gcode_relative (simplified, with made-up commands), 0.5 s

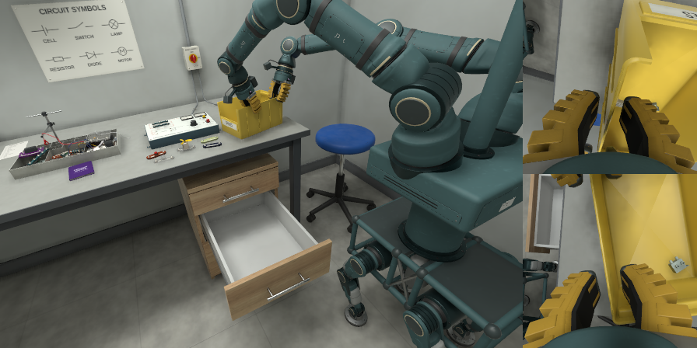R 642 237 881, -10 42 -90, 97 23 0, 24. L 612 360 872, 9 -38 -92, 97 24 0, 24. Camera -311 745 1197, 78 -33 -53, -43 -90 -7

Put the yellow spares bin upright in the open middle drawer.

T1 G91 G1 X-0.3 Y0.3 Z-1.5 A0.0 B0.0 C0.0 S0.0
T2 G91 G1 X0.9 Y-0.5 Z-1.1 A0.0 B0.0 C0.0 S0.1
